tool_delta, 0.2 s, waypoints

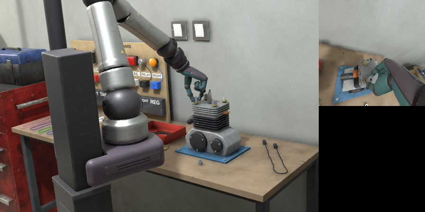R 111 431 1673, -2 100 0, 96 2 28, 5, tips 15 32 124, 16 59 125, 6 45 62, -10 42 56, -22 42 51. Base. Camera 1451, -2 26 97, 100 7 0

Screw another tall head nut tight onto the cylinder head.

R501500498498501623495t502513497i502487495m500500501r500501500l501499501 B500501500
